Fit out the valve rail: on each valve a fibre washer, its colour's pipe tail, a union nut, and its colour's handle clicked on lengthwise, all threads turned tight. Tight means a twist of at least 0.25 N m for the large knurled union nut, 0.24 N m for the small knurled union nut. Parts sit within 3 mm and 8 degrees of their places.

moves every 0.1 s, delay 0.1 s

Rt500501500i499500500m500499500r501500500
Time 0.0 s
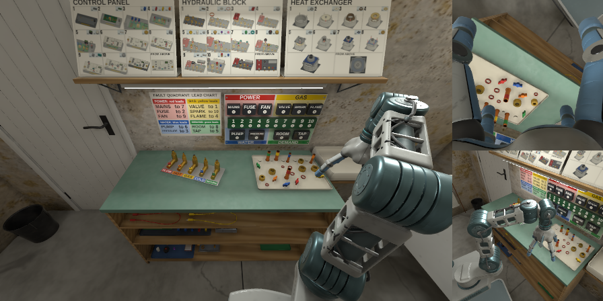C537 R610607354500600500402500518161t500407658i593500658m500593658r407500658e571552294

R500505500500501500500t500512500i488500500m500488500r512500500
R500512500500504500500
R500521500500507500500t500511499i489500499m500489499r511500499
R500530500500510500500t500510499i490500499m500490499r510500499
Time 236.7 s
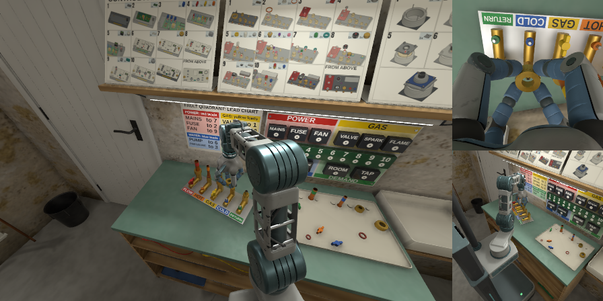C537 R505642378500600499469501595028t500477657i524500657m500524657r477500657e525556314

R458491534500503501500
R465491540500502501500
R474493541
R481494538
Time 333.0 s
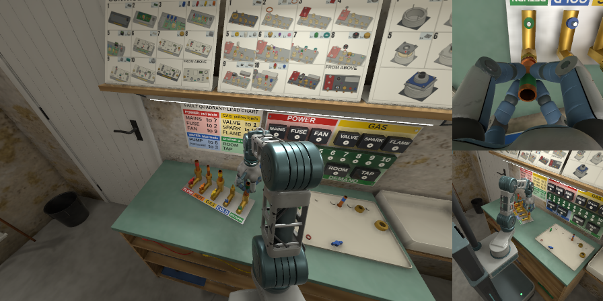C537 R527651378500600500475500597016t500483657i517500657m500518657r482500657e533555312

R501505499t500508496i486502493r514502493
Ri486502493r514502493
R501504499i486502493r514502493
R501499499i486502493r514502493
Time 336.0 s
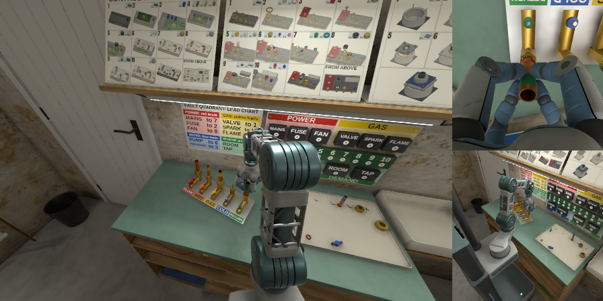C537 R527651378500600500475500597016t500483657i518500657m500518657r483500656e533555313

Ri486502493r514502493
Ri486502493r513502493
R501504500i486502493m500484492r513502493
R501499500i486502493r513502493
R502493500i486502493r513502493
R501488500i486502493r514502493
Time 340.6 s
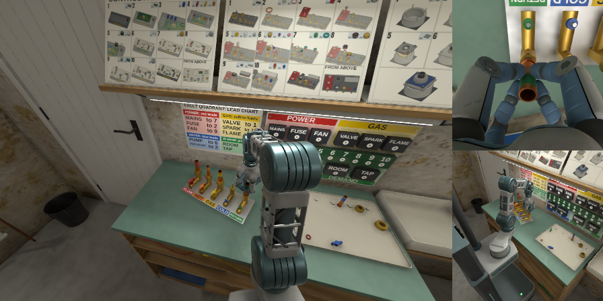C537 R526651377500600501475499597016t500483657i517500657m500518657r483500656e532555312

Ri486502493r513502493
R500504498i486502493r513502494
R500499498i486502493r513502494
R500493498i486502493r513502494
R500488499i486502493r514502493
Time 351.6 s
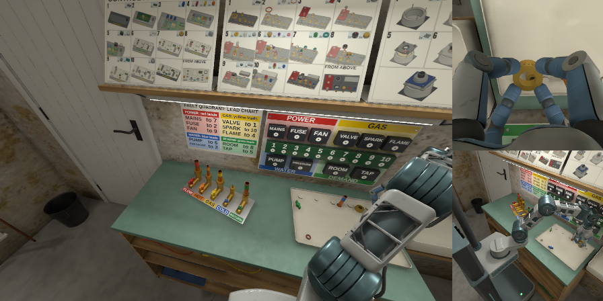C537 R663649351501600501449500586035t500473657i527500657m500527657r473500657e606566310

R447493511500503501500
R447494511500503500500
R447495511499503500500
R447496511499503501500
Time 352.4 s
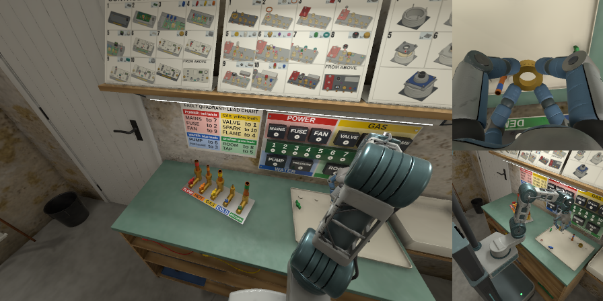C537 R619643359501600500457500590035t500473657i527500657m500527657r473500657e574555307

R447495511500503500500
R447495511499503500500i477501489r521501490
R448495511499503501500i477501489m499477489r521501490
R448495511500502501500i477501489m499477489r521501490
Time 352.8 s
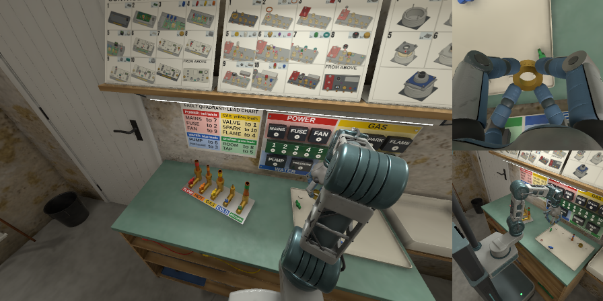C537 R597641364501600500462500592035t500473657i527500657m500527657r473500657e561553305

R448495511500502501500i477501489m499477489r521501490
R447495511500503500500i477501489m499477489r521502490
R448495511500503500500i477502489m499477489r521502490e475499500
R448495511500503501500i477502489m499477489r521502490
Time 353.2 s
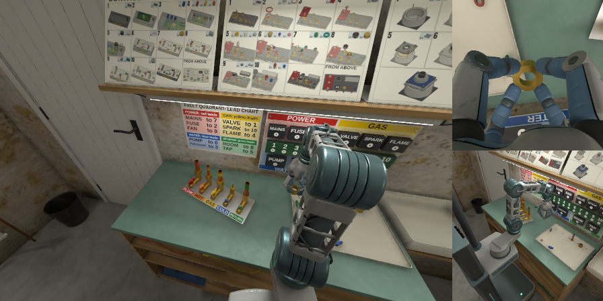C537 R574639368501600500465500594035t500473657i527500657m500527657r473500657e551553303

R447495511500503501500i477502489m499477489r521502490
R448495511500503500500i477502489m499477489r521502490
R448495511500503500500i477502489m499477489r521502490
R448496511500503501500i477502489m499477489r521502490
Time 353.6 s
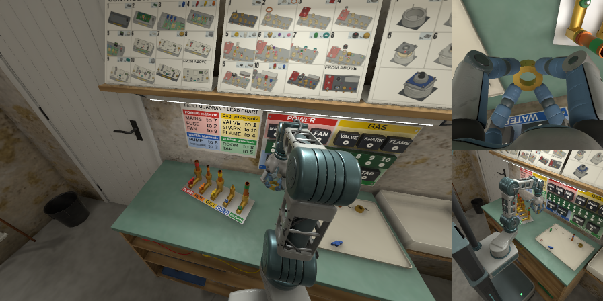C537 R552637373501600500470500595035t500473657i527500657m500527657r473500657e542553304

R452496510500503501500i477502489m499477489r521502490
R457496509i477502489m499477489r521502490
R468499507500501500500i477502489m499477489r521502490
R480503504500501500500i477502489m499477489r521502490
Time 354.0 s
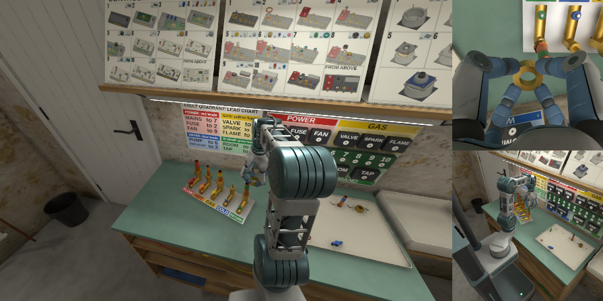C537 R531635377500600500474500596035t500473657i527500657m500527657r473500657e535554307

R491503502i477502489m499477489r521502490
Ri477502489m499477489r521502490
Ri477502489m499477489r521502490
Rt500515493i477502489m499477489r521502490
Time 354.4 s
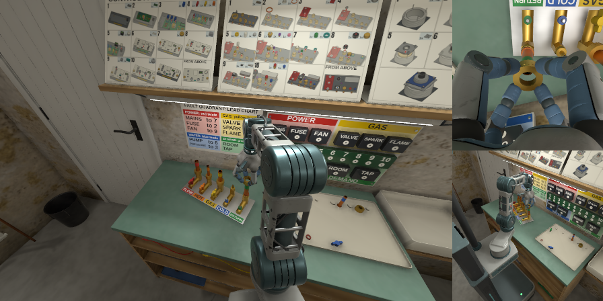C537 R526636378500600500475501597035t500473657i527500657m500527657r473500657e532554308

R501501500i477502489m499477489r521502490
R501504500i477502489m499477489r521502490
R501508499i477503489m499477489r521503490
R501511499i477503489m499477489r521503490
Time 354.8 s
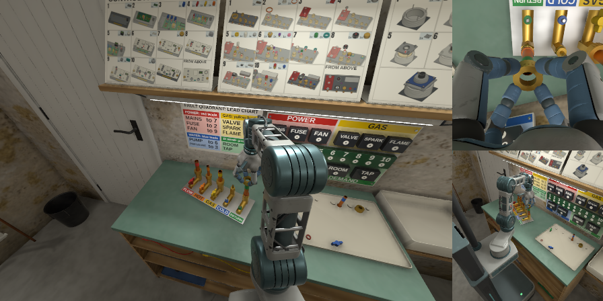C537 R526637378500600500475500597035t500473657i527500657m500527657r473500657e533554308

R501511500i477503489m499477489r521503490
R500510500i477503489m499477489r521503490
R500508500i477503489m499477489r521503490
R500504500i477503489m499477489r521503490
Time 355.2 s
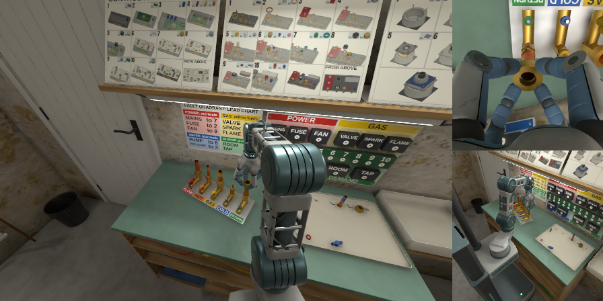C537 R526642378500600500475501597035t500473657i527500657m500527657r473500657e533554309

Ri477503489m499477489r521503490
Ri477503489m499477489r521503490
Ri477503489m499477489r521503490
R500501500i477503489m498477489r521503490
R500507500i477503489m498477489r521503490
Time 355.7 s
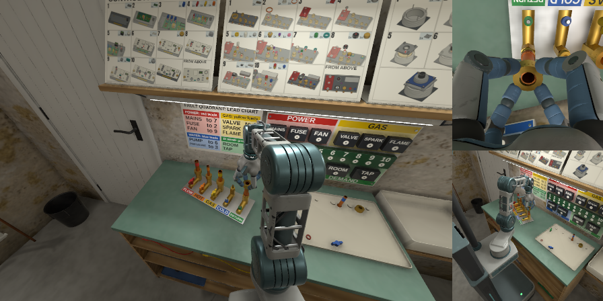C537 R526643378500600500475500597035t500473657i527500657m500527657r473500657e533554310

R500514500i477503489m498477489r521503490
R500523500i477503489m498477489r521503490
R500528500i477503489m498477489r521503490
R500526499i477503489m498477489r521503490
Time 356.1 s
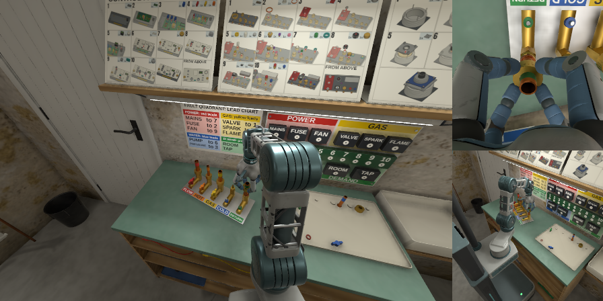C537 R526650378500600499475501597035t500473657i527500657m500527657r473500657e532555312

R500520500i477503489m498477489r521503490
R500514500i477503489m498477489r521503490
R500510500t500514494i477503489m498477489r521503490
Ri477504489m498477489r521504490
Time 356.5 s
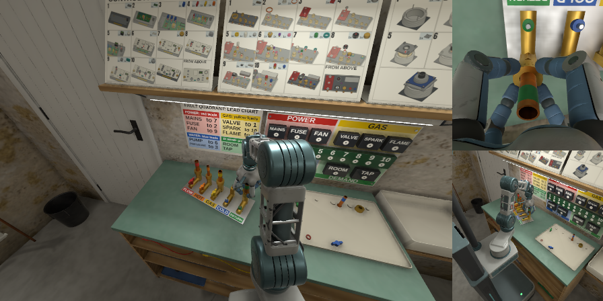C537 R526658378500600499474501597035t500473657i527500657m500527657r473500657e532557316

Ri477504489m498477489r521504490
Ri477504489m498477489r521504490
Ri477504489m498477489r521504490
R500501500500504500500i477504489m498477489r521504490
R500501500500521500500i477504489m498477489r521504490
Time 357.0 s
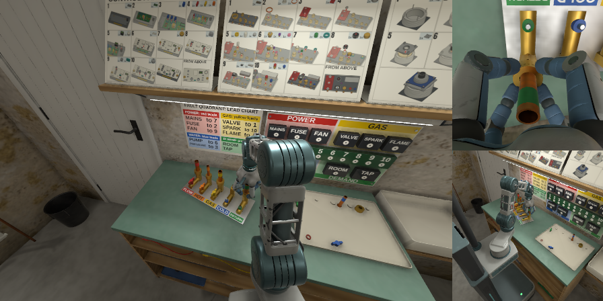C537 R526659378500600500475500597035t500473657i527500657m500527657r473500657e532557316

R500501500500539500500i477504489m498477489r521504490
R500501499500549500500i477504489m498477489r521504490
R500501499500551500500i477504489m498477489r521504490
R500501500500551500500i477504489m498477489r521504490
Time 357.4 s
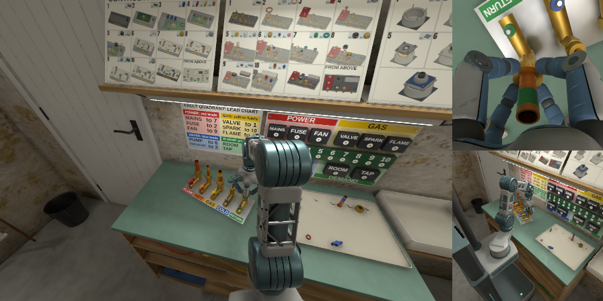C537 R526659378500600500530500595035t500474657i527500657m500527657r473500657e530557316

R500501500500551500500i477504489m498477489r521504490
R500501500500551500500i477504489m498477489r521504490
R500501500500551500500i477504489m498477489r521504490
R500501500500551500500i477504489m498477489r521504490
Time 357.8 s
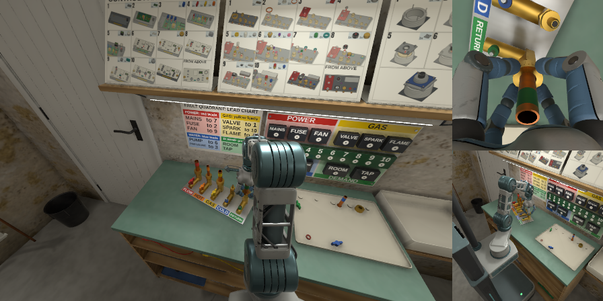C537 R526659378500600500586500551035t500473657i527500657m500527657r473500657e528557316

R500501500500551500500i477504489m498477489r521504490
R500501500500551500500i477504489m498477489r521504490
R500501500500551500500i477504489m498477489r521504490
R500501500500552500500i477504489m498477489r521504490
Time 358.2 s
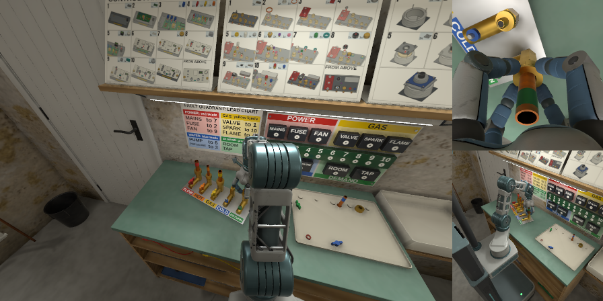C537 R526659378500600500598500479035t500473657i527500657m500527657r473500657e526558315

R500501500500552500500i477504489m498477489r521504490
R500501500500551500500i477504489m498477489r521504490
R500501500500547500500i477504489m498477488r521504490
R500501500500530500500i477504489m498477489r521504490
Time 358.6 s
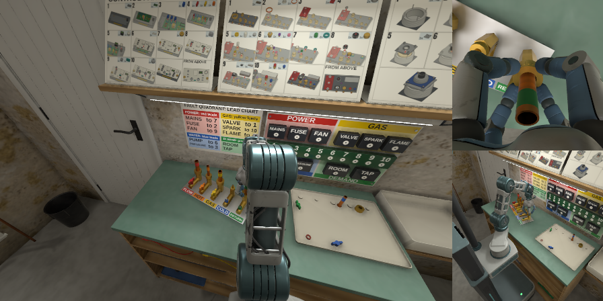C537 R526659378500600500558500419035t500473657i527500657m500527657r473500657e524559315

R500501500500512500500i477504489m498477489r521504490
Ri477504489m498477489r521504490
Ri478504489m498477489r521504490
R500501500500501500500t500510496i483503492m498483492r516503493
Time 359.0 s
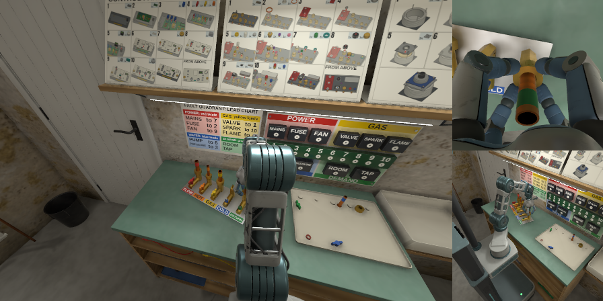C537 R526659378500600500543500410035t500473657i527500657m500527657r473500657e524559315

R500501500500504500500t500504499i494501498m499494498r506501498
R500502500500506500500t500499500i501500500m500501500r499500500
R501504500500501500500t500497500i503500500m500503500r497500500
R501506499500492500500t500495500i505500500m500505500r495500500e497503502
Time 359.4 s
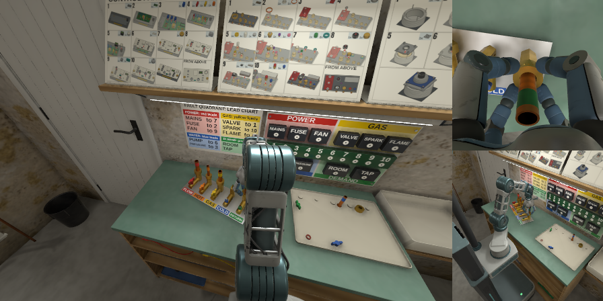C537 R526659378500600500538500407038t500472657i529500658m500529657r472500657e523559315

R501505500500473500500t500494500i506500500m500506500r494500500e499502502
R500501500500456500500t500495500r494500500
R501499500500447500500t500498500i502500500r497500500
R500500500500446500500m500501500
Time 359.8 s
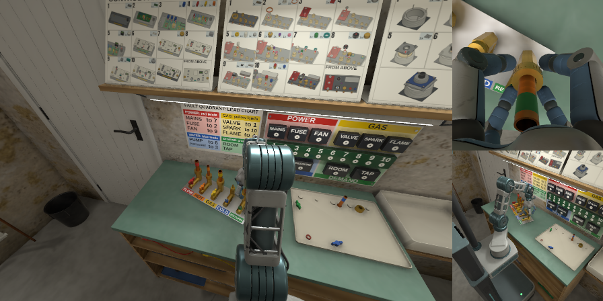C537 R526661378500600500575500434050t500466657i535500658m500534658r466500657e523559315

R499500500500446500500
R500500500500446500500
R501500500500445500500
R500500500500445500500
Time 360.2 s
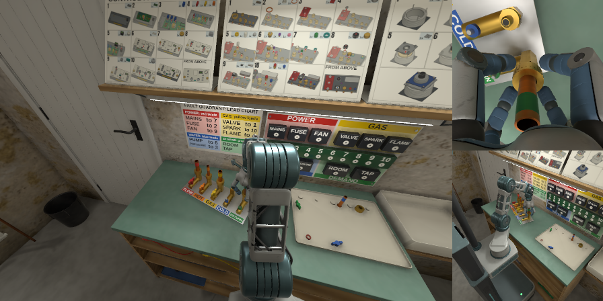C537 R526661378500600500600500507050t500466657i535500658m500535658r465500657e525558316

R500500500500446500500
R500500500500446500500
R501499500500446500500
R500500500500446500500
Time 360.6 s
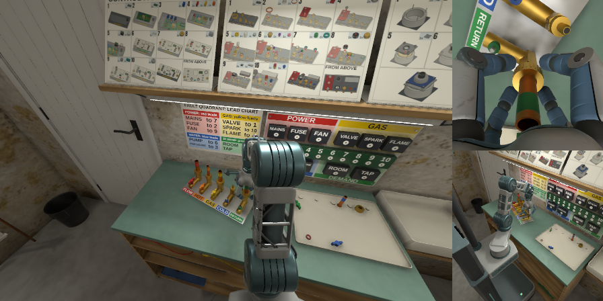C537 R526661378500600500564500577050t500466657i535500658m500535658r465500657e528558316

R500500500500446500500
R500500500499446500500
R500500500499446500500
R500500500500445500500
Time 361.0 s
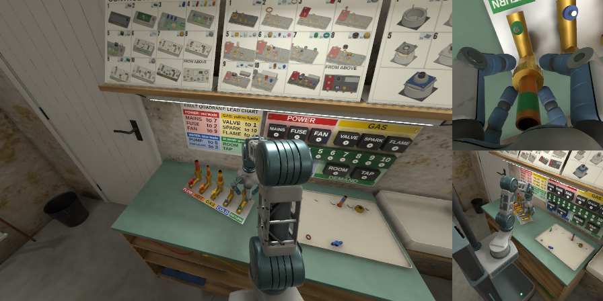C537 R526661378500600500500500600050t500466657i535500658m500535658r465500657e531557317

R500500500500445500500
R501500500500446500500e504500500
R500500500500446500500
R499500500500446500500
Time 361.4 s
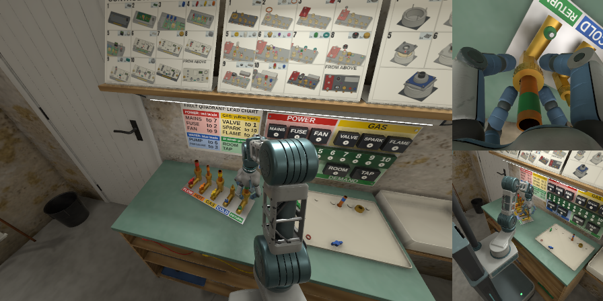C537 R526661378500600500422500562050t500466657i535500658m500535658r465500657e534557317

R500500500500446500500
R501500500500446500500
R500499500500446500500
R500499500500446500500
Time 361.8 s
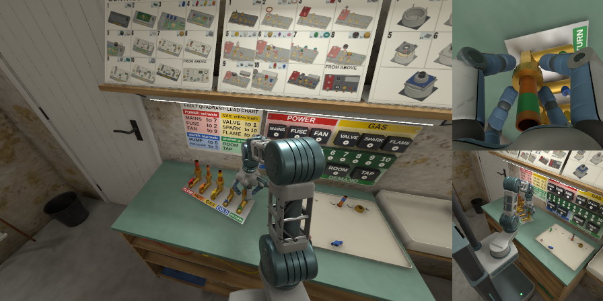C537 R526661378500600500401500488050t500466657i535500658m500535658r465500657e537557318

R500500500500445500500
R500500500500445500500
R500500500500446500500
R500500500500449500500t500504500i494500500m500495500r505500500
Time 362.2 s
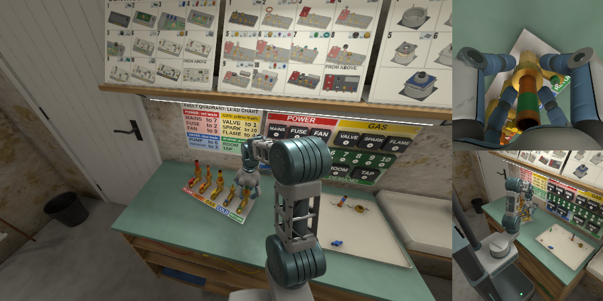C537 R526661378500600500440500420050t500466657i535500658m500535658r465500657e540557319

R500500500500464500500
R500500500500482500500t500504500m500495500
R500500500500497500500t500504500i496500500m500495500r505500500
R501500500500509500500t500504500i497500500
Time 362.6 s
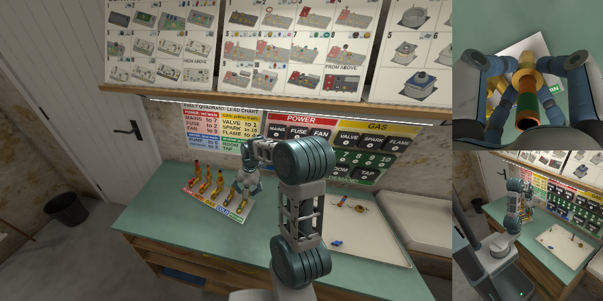C537 R526661378500600500480500402041t500470657i529500658m500530658r470500657e542557319

R500500500500528500500t500503499i493500498m500494498r506500498
R500500500500545500500t500508496i484500493m500486493r514500493
R500500500500553500500t500513494i477500489m500478489r522500489
R500500500500554500500e490499497
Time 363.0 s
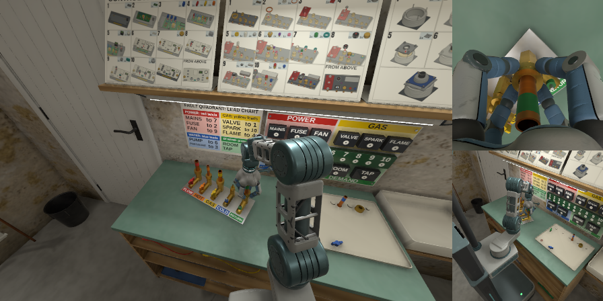C537 R526661378500600500438500422036t500472656i527500657m500527657r472500657e541557319

R500499500501554500500
R500499500500555500500
R500499500500555500500
R500499500500554500500
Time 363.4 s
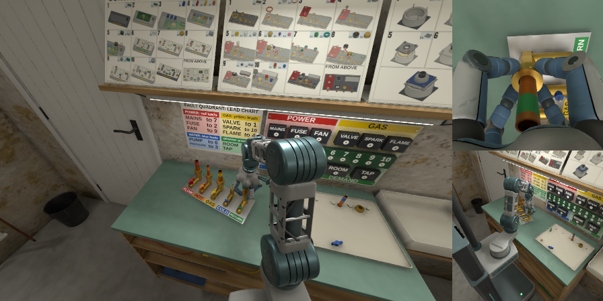C537 R526661378500600500401500490035t500473656i527500657m500527657r473500657e538557318

R500499500500554500500
R501499500500554500500
R500499500500555500500
R500499500500555500500
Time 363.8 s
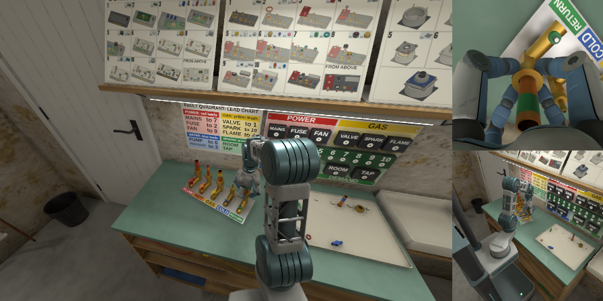C537 R526661378500600500423500564035t500473656i527500657m500527657r473500657e535557317

R501499500500554500500
R501499499500554500500
R500499499500555500500
R500499499500555500500
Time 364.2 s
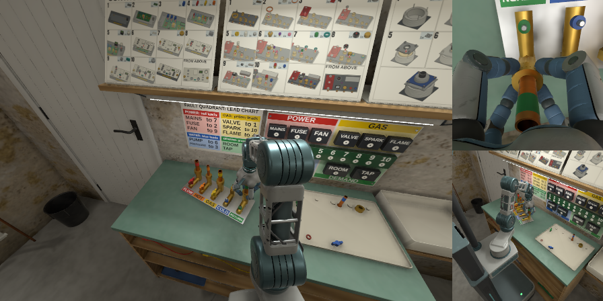C537 R526661378500600500482500598035t500473656i527500657m500527657r473500657e532557317

R500499499500554500500
R500499499500554500500
R500499499500554500500
R500499499500555500500
